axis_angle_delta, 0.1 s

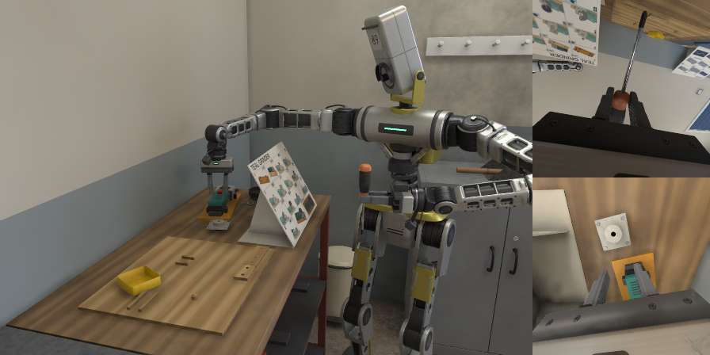R 412 -524 126, -1 0 -100, 57 -82 0, 44. L 409 46 215, 50 -87 0, 87 50 0, 26. Base. Camera 1433 539 584, -74 -61 -27, -63 77 -1

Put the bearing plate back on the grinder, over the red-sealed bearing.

right position: 3.3 2.9 -2.0; rotation: -0.07 -0.08 -0.99 0.4
left position: 0.0 0.0 0.0; rotation: -0.16 0.02 -0.99 0.1; gripper: 0.0
base: 0.0 0.0 0.0
